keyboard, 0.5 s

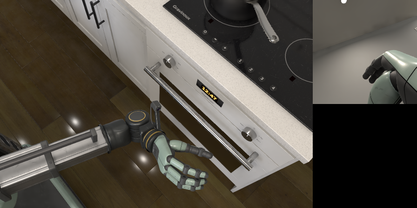R 108 666 136, 95 -10 -31, -29 -64 -71, 69, tips 15 5 124, 21 88 126, 4 88 125, -12 89 122. Camera 1634, 0 92 40, 100 0 0

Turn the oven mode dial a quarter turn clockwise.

> a28 f15 w59 k41 q6 j4 x15 thumb 0 2 0 index 0 -1 0 middle 0 -3 0 ring 0 -1 0
